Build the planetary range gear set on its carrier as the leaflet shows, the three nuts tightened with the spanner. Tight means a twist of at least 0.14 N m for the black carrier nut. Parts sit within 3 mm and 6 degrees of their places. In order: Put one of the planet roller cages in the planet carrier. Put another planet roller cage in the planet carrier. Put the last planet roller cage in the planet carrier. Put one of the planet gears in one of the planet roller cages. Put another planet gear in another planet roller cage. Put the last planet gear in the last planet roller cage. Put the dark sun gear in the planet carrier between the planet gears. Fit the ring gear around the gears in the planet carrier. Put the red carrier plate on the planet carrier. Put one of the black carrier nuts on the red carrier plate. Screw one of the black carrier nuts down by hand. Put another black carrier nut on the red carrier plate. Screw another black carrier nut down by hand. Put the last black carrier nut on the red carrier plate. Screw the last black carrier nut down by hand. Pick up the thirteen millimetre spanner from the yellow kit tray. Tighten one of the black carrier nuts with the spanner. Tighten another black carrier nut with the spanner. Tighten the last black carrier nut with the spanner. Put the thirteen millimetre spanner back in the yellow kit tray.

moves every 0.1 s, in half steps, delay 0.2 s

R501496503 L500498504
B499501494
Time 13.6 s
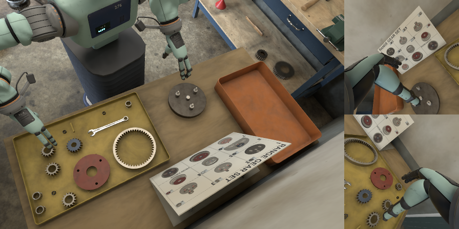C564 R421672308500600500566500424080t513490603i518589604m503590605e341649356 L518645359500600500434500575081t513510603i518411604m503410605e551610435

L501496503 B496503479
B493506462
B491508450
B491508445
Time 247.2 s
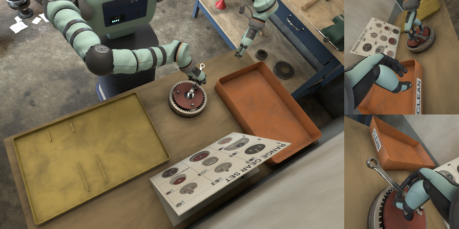C564 R546704386505599509595498469003t515527590i515548592m506538552e458642355 L594682413501600500537500593020t512477604i520445606m506444605e584627503

R428498529502448500500
R429498525502448500500
R434500520500452502500
R443504516502458502500
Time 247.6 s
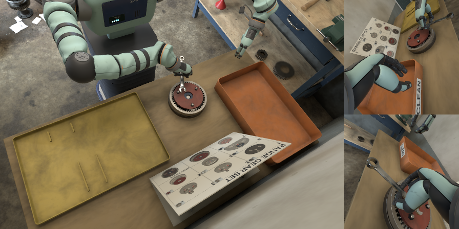C564 R531704392501599510600498508003t515527590i515548592m506538552e445642348 L594682413501600500537500593020t512477604i520445606m506444605e584627503

R455508510502466500500
R468510507502476500500
R476510505500484502500
R487504503
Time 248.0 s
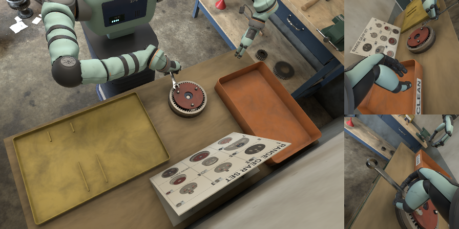C564 R521706395499599510594498533003t515527590i515548592m506538552e438644346 L594682413501600500537500593020t512477604i520445606m506444605e584627503

R495500503502498500500
hold
R496496501500500500500
R496498499
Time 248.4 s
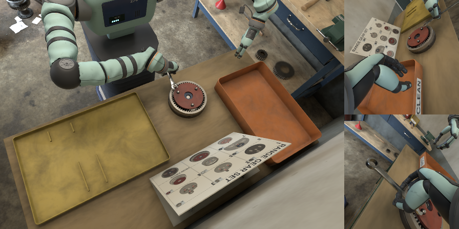C564 R520707395498599511593498536003t515527590i515548592m506538552e438645346 L594682413501600500537500593020t512477604i520445606m506444605e584627503

R499502496498498502500
R502506490497496503500
R505504489
R506500491500498502500
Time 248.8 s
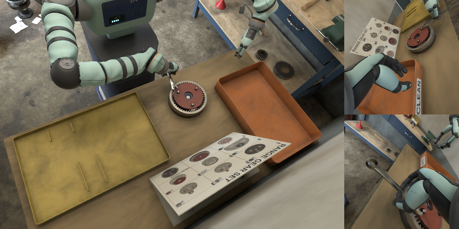C564 R520708394496600509593500538003t515527590i515548592m506538552e438645346 L594682413501600500537500593020t512477604i520445606m506444605e584627503

R507498489
R507500489
R506500491
R506498493
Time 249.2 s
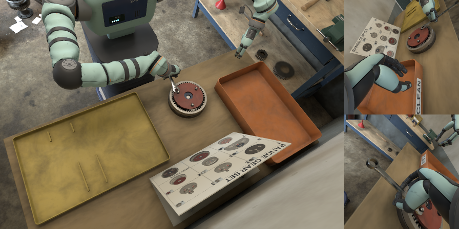C564 R522709391495599509592501539003t515527590i515548592m506538552e439646346 L594682413501600500537500593020t512477604i520445606m506444605e584627503

hold
R498498498
hold
hold
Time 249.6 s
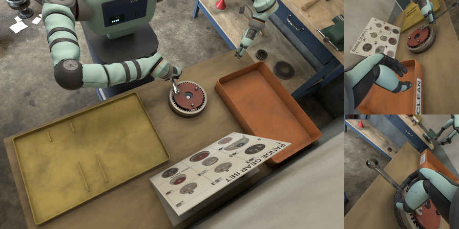C564 R523709390495599509592501538003t515527590i515548592m506538552e440647346 L594682413501600500537500593020t512477604i520445606m506444605e584627503

R509496506498522500500
R523496509498544500500
R528496511500552498500
R527496506500552498500
R528496502500552498500
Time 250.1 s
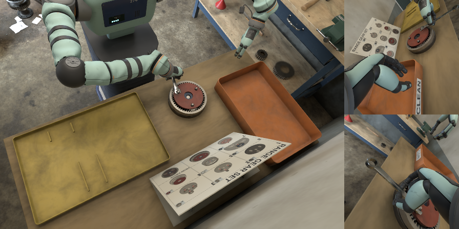C564 R527709391497600509598501518003t515527590i515548592m506538552e444643348 L594682413501600500537500593020t512477604i520445606m506444605e584627503

R529496500500552498500
R528496496498552498500
R526496494498554500500
R525498491500554500500
